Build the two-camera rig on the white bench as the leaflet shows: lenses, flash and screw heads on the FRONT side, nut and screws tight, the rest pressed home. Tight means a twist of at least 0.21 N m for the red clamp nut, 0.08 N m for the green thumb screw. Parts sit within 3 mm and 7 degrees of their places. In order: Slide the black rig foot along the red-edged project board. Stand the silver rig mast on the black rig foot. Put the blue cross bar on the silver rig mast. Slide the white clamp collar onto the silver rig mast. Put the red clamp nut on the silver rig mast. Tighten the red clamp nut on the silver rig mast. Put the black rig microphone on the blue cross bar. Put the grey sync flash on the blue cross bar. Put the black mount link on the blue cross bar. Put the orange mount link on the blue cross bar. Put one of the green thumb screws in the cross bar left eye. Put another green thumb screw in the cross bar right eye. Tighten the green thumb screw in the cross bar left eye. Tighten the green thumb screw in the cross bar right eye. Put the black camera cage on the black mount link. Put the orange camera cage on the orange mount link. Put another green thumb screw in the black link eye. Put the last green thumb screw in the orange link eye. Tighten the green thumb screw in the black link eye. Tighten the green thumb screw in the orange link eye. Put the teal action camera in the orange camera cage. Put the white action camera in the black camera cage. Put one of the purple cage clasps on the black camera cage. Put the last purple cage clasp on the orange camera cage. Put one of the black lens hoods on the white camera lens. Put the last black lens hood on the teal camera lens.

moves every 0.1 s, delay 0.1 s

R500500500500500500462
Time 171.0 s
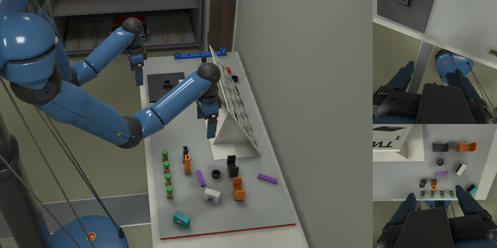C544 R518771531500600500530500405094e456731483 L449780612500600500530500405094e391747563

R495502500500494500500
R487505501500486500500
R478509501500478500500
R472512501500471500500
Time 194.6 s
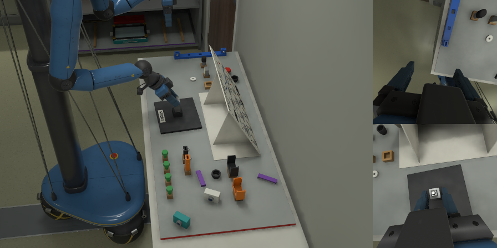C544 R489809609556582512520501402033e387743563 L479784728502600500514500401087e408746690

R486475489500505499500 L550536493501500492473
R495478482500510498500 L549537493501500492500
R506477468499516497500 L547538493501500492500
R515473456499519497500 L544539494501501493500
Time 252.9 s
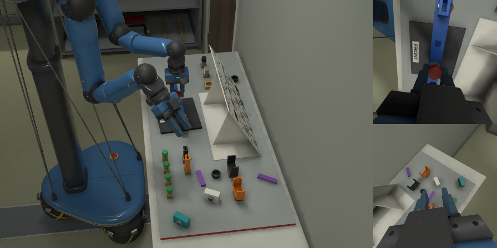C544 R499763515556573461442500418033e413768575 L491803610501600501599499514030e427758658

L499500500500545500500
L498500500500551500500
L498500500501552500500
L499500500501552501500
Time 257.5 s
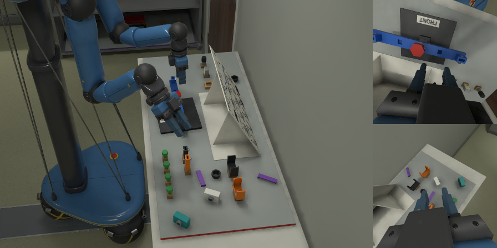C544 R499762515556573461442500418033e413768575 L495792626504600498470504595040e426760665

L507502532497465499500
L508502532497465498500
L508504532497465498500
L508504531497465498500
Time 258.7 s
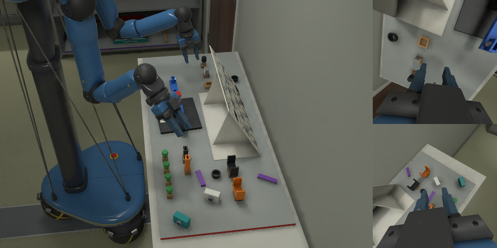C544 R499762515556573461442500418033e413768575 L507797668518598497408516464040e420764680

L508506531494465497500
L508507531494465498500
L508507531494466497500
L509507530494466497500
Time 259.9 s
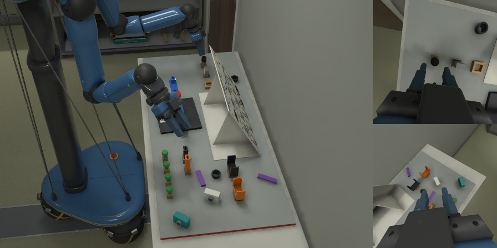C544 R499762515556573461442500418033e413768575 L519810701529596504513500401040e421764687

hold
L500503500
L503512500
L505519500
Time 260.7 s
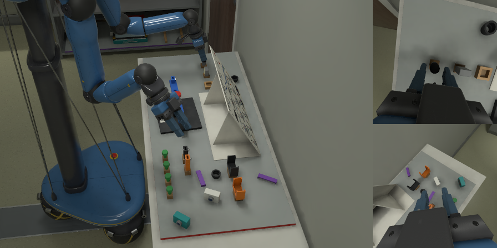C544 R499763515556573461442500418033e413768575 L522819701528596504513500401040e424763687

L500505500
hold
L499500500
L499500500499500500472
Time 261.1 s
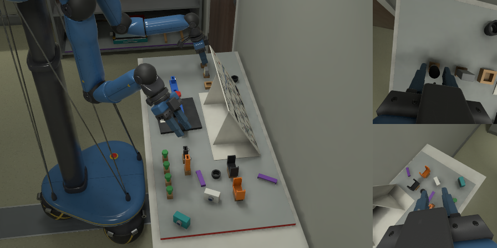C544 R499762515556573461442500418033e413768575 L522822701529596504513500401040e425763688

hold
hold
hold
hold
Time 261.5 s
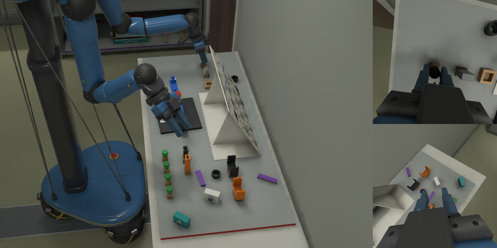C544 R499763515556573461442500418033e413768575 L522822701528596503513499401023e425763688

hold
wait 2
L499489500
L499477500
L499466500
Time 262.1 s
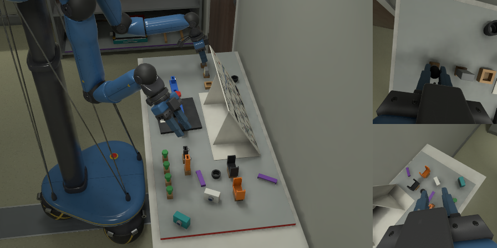C544 R499763515556573461442500418033e413768575 L523820701529596503513499401022e425763688

L499460500
L499466500
L500478500
L500489500
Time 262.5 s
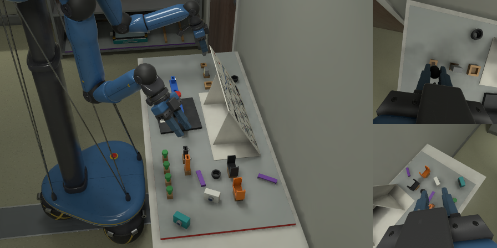C544 R499762515556573461442500418033e413768575 L522805701529596503513499401022e426762688

hold
hold
hold
B498496500
B494490500
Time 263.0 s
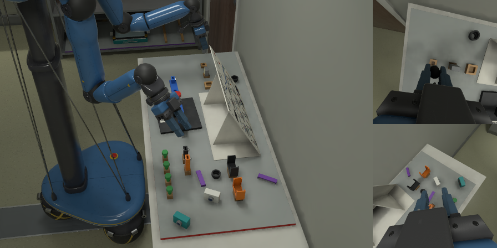C544 R499763515556573461442500418033e413768575 L523802702528596503513499401022e427762688

B489482499
B486476499
B482470499
B479465499
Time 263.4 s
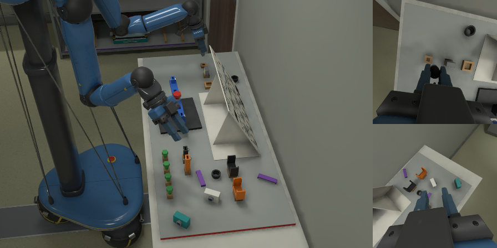C544 R496762508555573460442499418033e410768567 L520803694528596503513499401022e424762680

B478461499
B477460499
B476460499
B476459499
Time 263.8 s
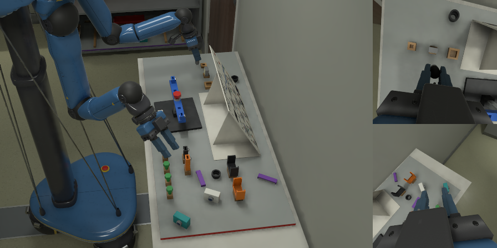C544 R488762489555573460442500419033e402768549 L512802675528596503513499401022e416762662

B477459497
B480464499
B483470500
B485476499
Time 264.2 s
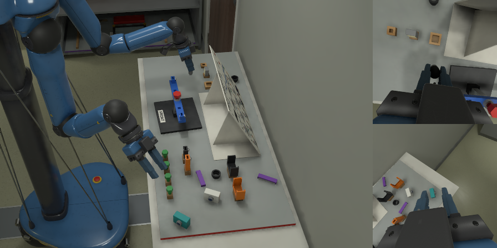C544 R480763469555573461442501419033e394768531 L505802655529596504512500401022e409762644

B488483499
B493489500
hold
hold
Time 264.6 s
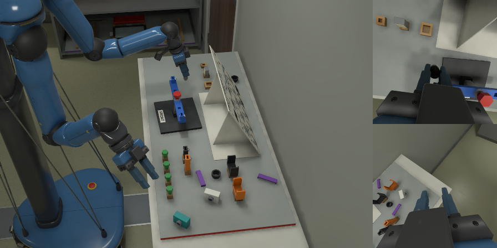C544 R474762460556573460442500419033e390768522 L500802647529596503512500401022e406761635

hold
hold
hold
hold
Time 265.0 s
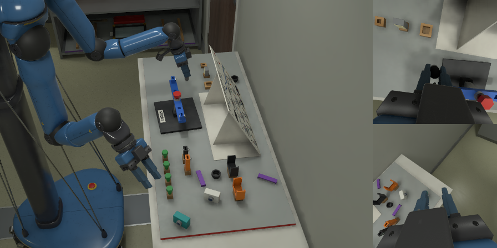C544 R476762461555573460442500419033e391768521 L501802647529596503512499401022e407761635

hold
hold
hold
hold
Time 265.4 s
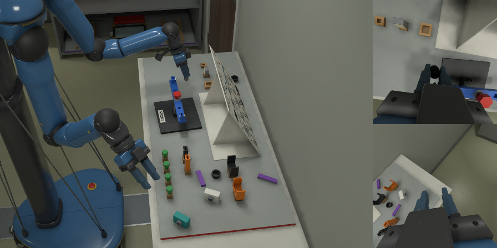C544 R475763460555573460442500419033e391768521 L501802647529596503512500401022e407761635

L503494486
L506486468500499500500
L508481454500498500500
L508481446
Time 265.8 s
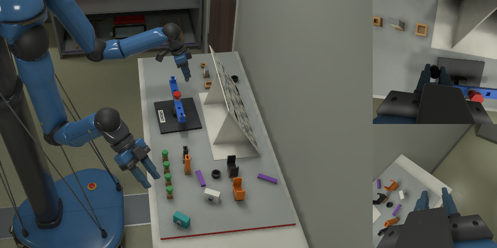C544 R475762461555573460442500419033e391768521 L502799640529596503513500401022e408761633

L505483442500499500500
L500486442500498500500
L491490444
L483495448499499500500
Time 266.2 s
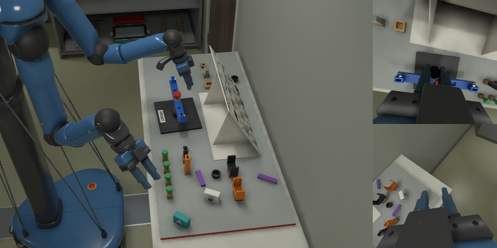C544 R475763460555573460441500419033e391768521 L503791615529596505516500401022e411759625

L478505461499499500500
L479515476500499500500
L488519490
L497517499
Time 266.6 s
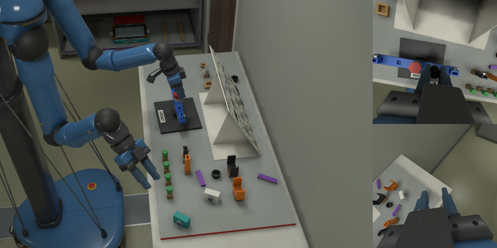C544 R475762460555573460442500419033e391768521 L495792596529595505517500402022e406761619

L501510501
L502504501
hold
hold
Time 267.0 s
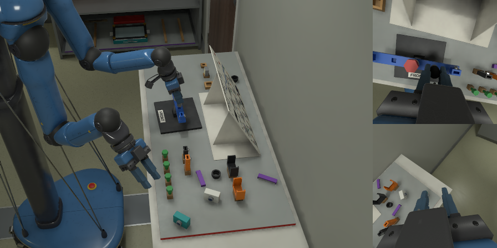C544 R475762461555573460442500419033e391768521 L494796596529596505518500402022e404762620

hold
hold
L502502502
L503502503
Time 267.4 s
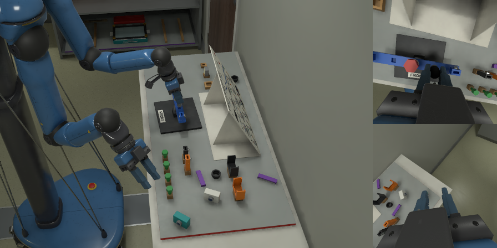C544 R475762461555573460442500419033e391768521 L494796596529595505517500402022e404762620

L502502502
hold
hold
L499504500500500499500
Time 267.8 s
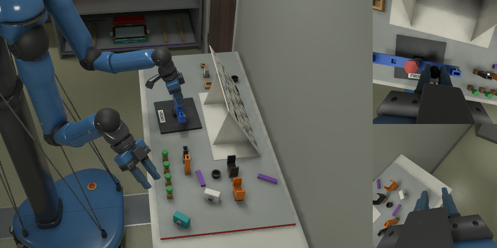C544 R475762461555573460442500419033e391768521 L494797596529596505517500402022e404762620

L498508500
L499510500
L500511501
L500511501
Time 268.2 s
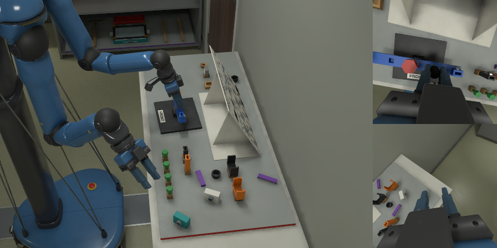C544 R475762461555573460442500419033e391768521 L493800596530595505517500402022e403762620

L500510502
L500510502500500500500
hold
hold
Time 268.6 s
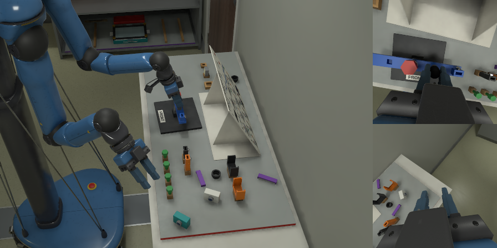C544 R475762460555573460442500419033e391768521 L493801595532595505517500402022e402762620

L500504503
L500501503499500501511
L500500502
L500501502500500501500
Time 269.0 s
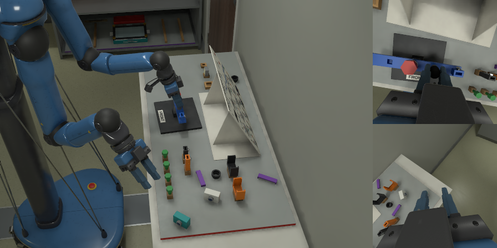C544 R475763461555573460442500419033e391768521 L493800596531595505517499402022e402763620

hold
hold
hold
L501498501
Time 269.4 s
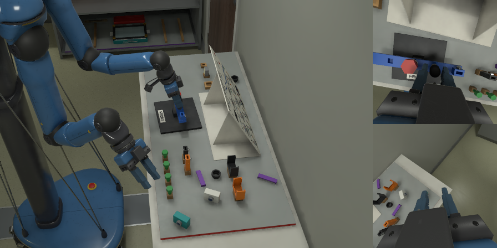C544 R475762461555573460442500419033e391768521 L493801596530595505517500401033e402763620

L497488500
L494477501500500500515
L494475509500500499500
L498479520500500498500
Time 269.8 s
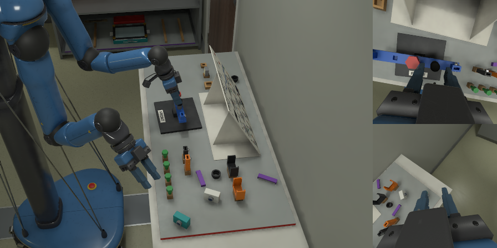C544 R475762461555573460442500419033e391768521 L491793596531595505517500401048e402763620

L506491537500500497500
L513502553501501496500
L516508560501501495500
L517511561501501494500
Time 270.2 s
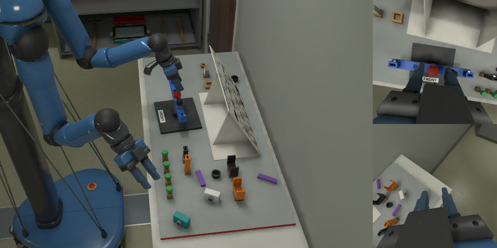C544 R475762461555573460442500419033e391768521 L494790614536593505516499401048e400764625

L518514561501500494500
L519516560501500495500
L519516559502501495500
L520517559502501494500
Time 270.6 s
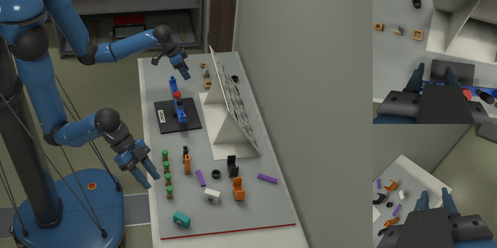C544 R475762461555573460442500419033e391768521 L502796640543590506515499401048e399764632

L520519559501501494500
L521520559501500494500
L522521557501500494500
L523523553501501495500
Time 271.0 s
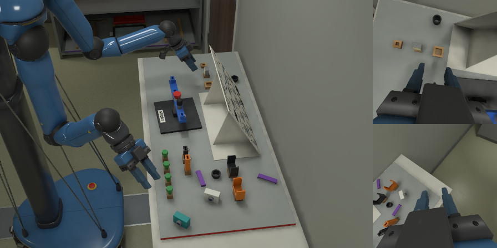C544 R475762461555573460442500419033e391768521 L510804666551586507514499401048e404762639

L521523540501501496500
L518521525501500497500
L511514512
hold
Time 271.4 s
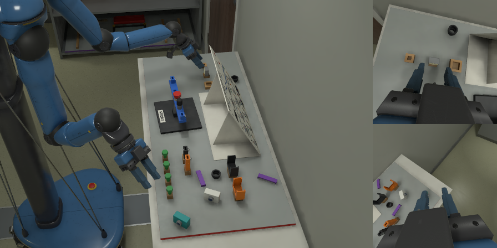C544 R475762461555573460442500419033e391768521 L518812681556583507513500401048e412758646

hold
hold
L502502501
hold
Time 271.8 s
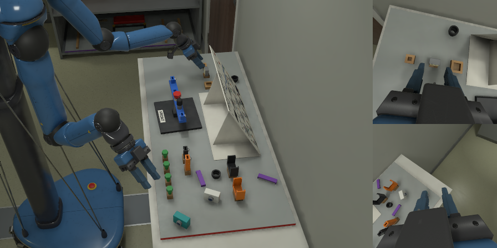C544 R475762461555573460442500419033e391768521 L518812681556583507513500401048e413757647

L505506502
L511513502500499500500
L514519502
L514520503
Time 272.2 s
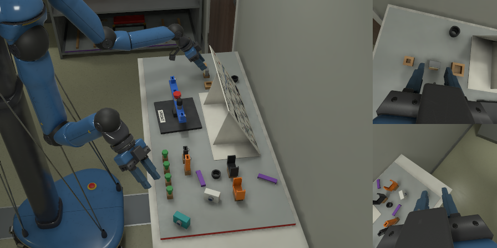C544 R475762461555573460442500419033e391768521 L521816681556583508514500401048e415756648

L513518503
L511516502
L507512502
hold
